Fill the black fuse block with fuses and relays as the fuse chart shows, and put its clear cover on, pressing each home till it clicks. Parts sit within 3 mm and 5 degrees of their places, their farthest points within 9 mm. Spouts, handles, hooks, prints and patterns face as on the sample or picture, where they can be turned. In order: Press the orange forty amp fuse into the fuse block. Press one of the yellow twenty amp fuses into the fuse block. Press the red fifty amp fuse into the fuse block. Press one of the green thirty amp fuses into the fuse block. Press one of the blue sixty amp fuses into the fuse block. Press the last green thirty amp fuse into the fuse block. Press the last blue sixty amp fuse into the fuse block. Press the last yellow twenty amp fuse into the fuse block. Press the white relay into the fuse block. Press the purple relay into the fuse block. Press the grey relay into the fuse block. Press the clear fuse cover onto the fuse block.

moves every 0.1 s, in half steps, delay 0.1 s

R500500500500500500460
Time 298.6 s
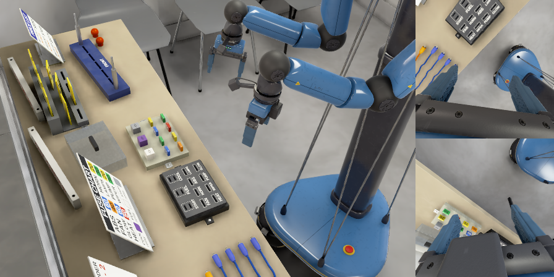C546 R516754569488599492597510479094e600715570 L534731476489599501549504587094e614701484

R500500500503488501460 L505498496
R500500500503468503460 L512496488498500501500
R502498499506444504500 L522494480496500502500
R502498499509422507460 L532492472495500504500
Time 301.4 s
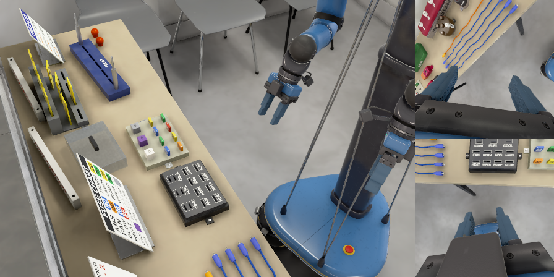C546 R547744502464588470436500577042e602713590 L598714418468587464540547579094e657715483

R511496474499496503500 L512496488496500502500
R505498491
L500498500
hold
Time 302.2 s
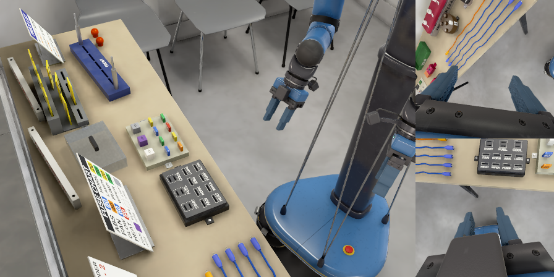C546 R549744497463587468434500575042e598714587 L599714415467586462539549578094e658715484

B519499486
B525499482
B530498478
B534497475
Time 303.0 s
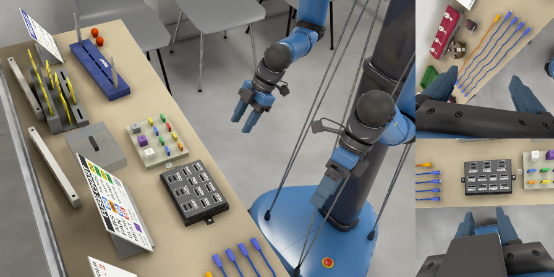C546 R523744495459588474445500583042e584714579 L562714407462587467549549572094e631715468

B536498473
B533498475
B529498477
B525498481
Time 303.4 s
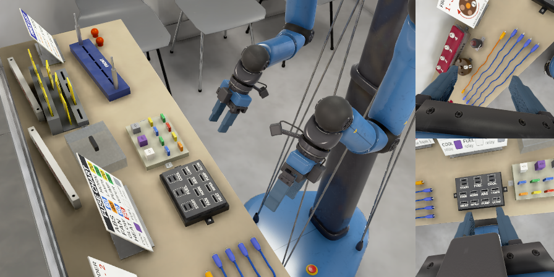C546 R506744495458588477452500588042e575714574 L538714405460587470555549568094e612715460

B520499485
B514499489
B508500494
hold
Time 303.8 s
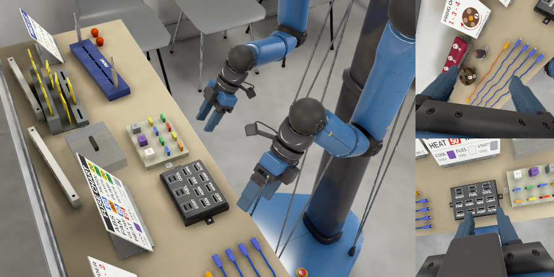C546 R498744496457588479456500590042e569714571 L526714405459587472558549565094e600715456

hold
hold
hold
hold
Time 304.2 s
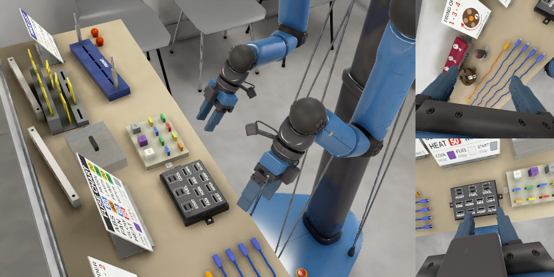C546 R499743496456587479456500590042e569714571 L527714405459586472558549565094e600715456

hold
R498502501 L497502499
R500510500e500512500 L500510500e500512500
R502524499e500528500 L503524501e500526500
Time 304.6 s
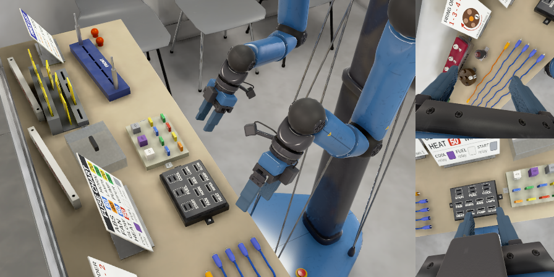C546 R498744496456587479456500590042e569714571 L526714404459586472558549565094e600715456

R502538499e500538500 L503538501e501538502
R500548500e501540502 L500548500e506542504
R500552500e502540504 L500552500e506542504
R500544500e501540502 L500544500e503542501
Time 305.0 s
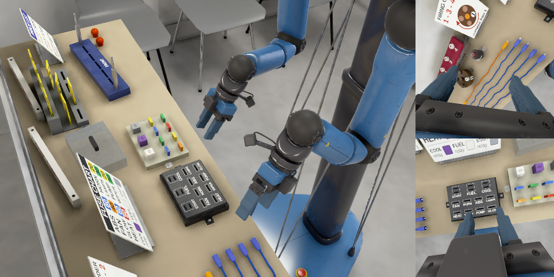C546 R498754496456587479456500590042e569721571 L526724405459587472558549565094e601723456

R500538500e500540500 L500538500e499540498
R500538500e500540500 L500538500e500540500
R500538500e500540500 L500538500e499540498
R500538500e500540500 L500540500e500540500
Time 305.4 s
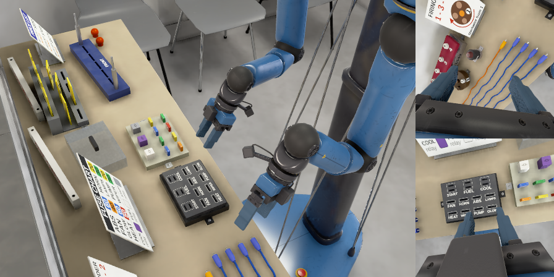C546 R498763496456587479456500590042e569730572 L526733405459586472558549565094e601732456

R500538500e500540500 L500538500e500540500
R500536500e500540500 L500536500e497540499
R501528502e499540498 L500528500e493540494
R500514500e498528496 L500514500e491526495
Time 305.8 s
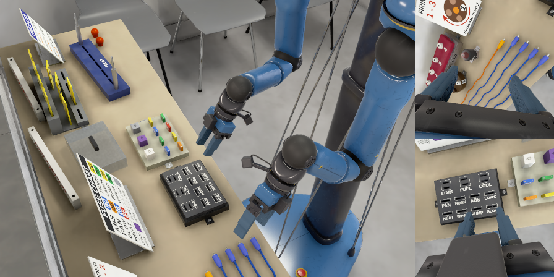C546 R498771496456587479456500590042e569739572 L526741404459587472558549565094e601741456

R500504500
L500500500
hold
hold
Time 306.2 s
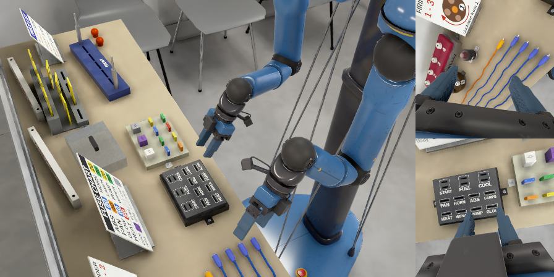C546 R498772496456587479456500590042e568742571 L526742404459587472558549565094e600744456

R499502503
R490506513
R477510527
R460518549
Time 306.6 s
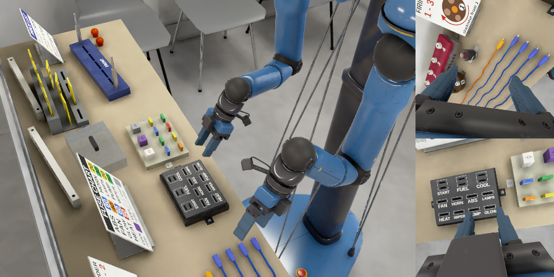C546 R497773498456587479456500590042e569742571 L526742404459587472558549565094e600744456

R447524565
R440530575
R438534575
R447548565501502502500
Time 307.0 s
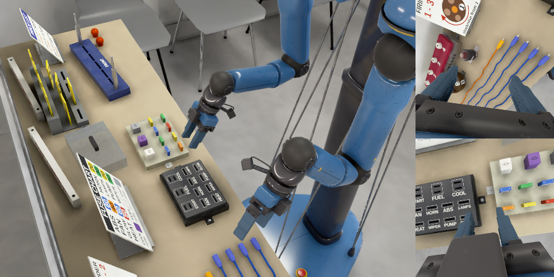C546 R485779513457588478456500590042e575742569 L526742405459586472558549565094e600744456

R458558550
R475560530
R491554510
R500540500
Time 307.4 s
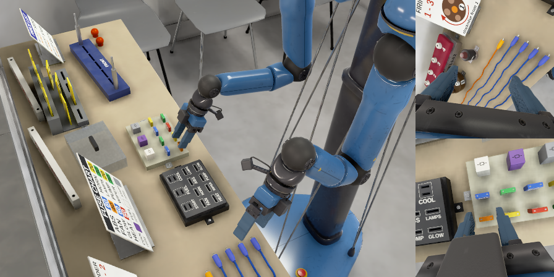C546 R477791522456587479456500590042e577742564 L526742404459587472558549565094e600744456

R500524500
R500512500
hold
hold
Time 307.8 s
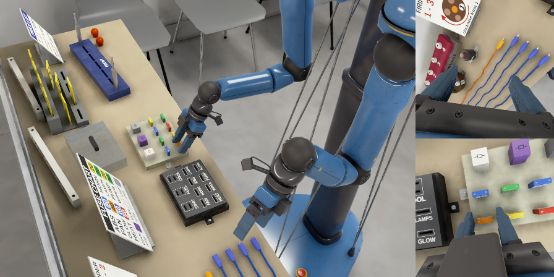C546 R477796522456587479456499590042e577742564 L526742404459587472558549565094e600744456

hold
R500498500498500501478
hold
hold
hold
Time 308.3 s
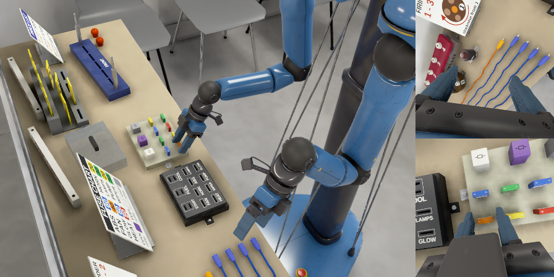C546 R477796522456587478456500590042e577742564 L526742404459587472558549565094e600744456

hold
hold
R500488500
R500464500
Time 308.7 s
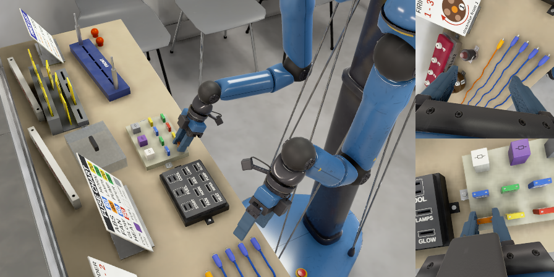C546 R477796522456587478456500590028e577742564 L526742404459587472558549565094e600744456

R504440494500500500490
R508428482
R515436457
R523460425
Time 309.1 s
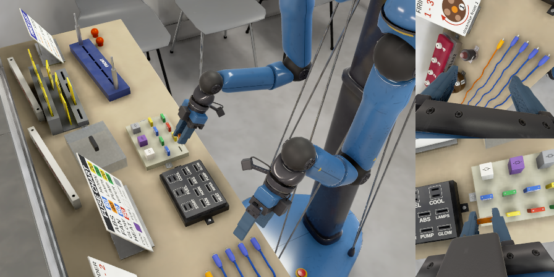C546 R478783519455587479456500590028e576742565 L526742405459586472558549565094e600744456

R530482405
R532494400499500498500
R532498400
R531498398
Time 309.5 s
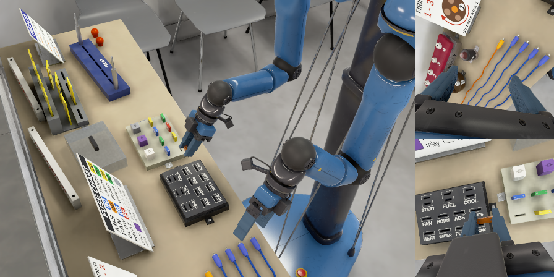C546 R485779498456587479457500590028e568743566 L526742405459587472558549565094e600744456

R534498399
R534498399
R533502402
R530510410
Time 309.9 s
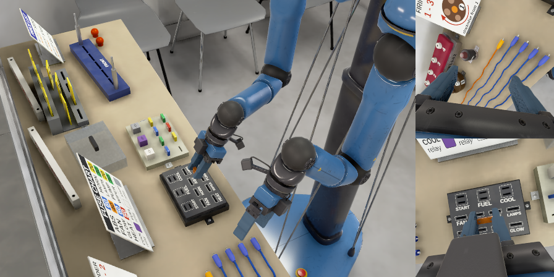C546 R492778476456587479457500590028e558744557 L526742405459587472558549565094e600744456

R524520427
R514534455
R507538480
R502530495
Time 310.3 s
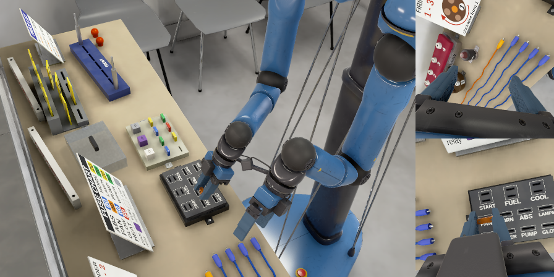C546 R497784462456587479457500590028e554744547 L526742404459587472558549565094e600744456

R501518502
hold
hold
hold
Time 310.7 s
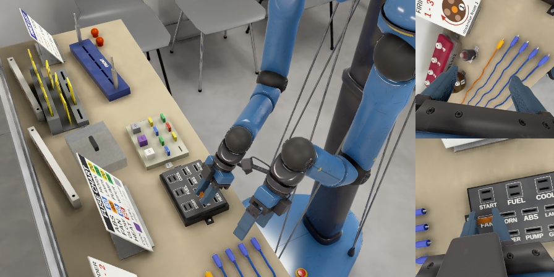C546 R497788462456587478457500590028e554744547 L526742405459587472558549565094e600744456

R499506498
R499512498
R500514500
R501516502
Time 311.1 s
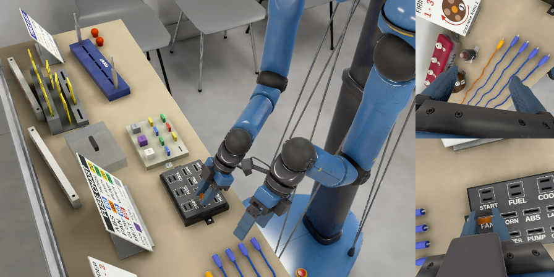C546 R497789461456587479457500590028e554744547 L526742404459587472558549565094e600744456

R500520500
R500526500
R500526500
R501524502
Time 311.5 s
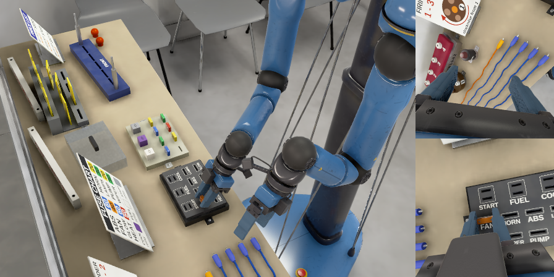C546 R497792461455587478457500590028e554744547 L526742405458586472558549565094e600744456

R501522502
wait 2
R499508503
R499496503
R500494500
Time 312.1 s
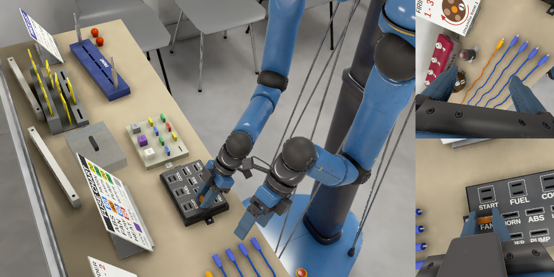C546 R497792461455587478456500590028e554744548 L526742405459586472558549565094e600744456

hold
hold
hold
R501498502500500500500
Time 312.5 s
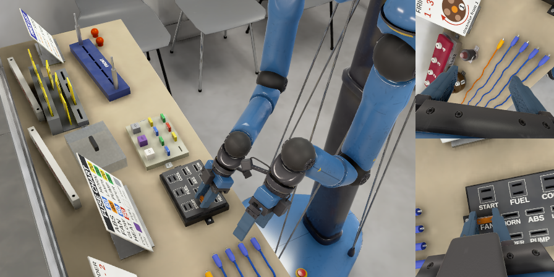C546 R497792461456587479456500590028e554744547 L526742404459587472558549565094e600744456

hold
hold
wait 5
R501500502500500500510
R501500502500500500508
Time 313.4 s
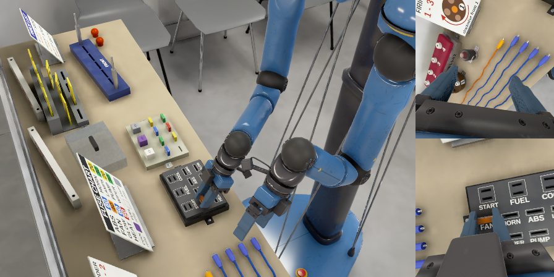C546 R497792461456587478456500590028e554744547 L526742404459587472558549565094e600744456

hold
hold
R500498500
R500480500
